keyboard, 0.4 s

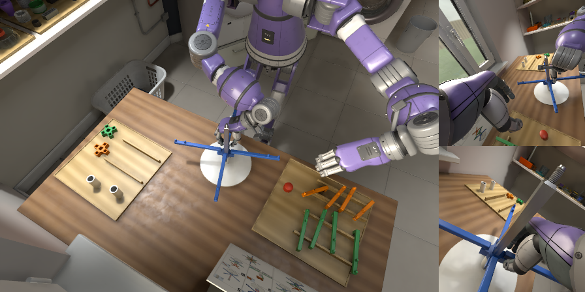R 20 801 492, -6 100 -7, -96 -4 28, 23, tips 15 27 124, 23 65 126, 6 64 125, -10 42 59. L 290 600 309, -17 96 21, 96 11 27, 45, tips 15 -17 124, 21 -77 125, 4 -77 125, -12 -78 122. Base. Camera 918, -1 86 51, 100 1 0

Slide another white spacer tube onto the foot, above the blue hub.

R> d1 r5 w3 thumb 0 1 0 ring 0 -1 4
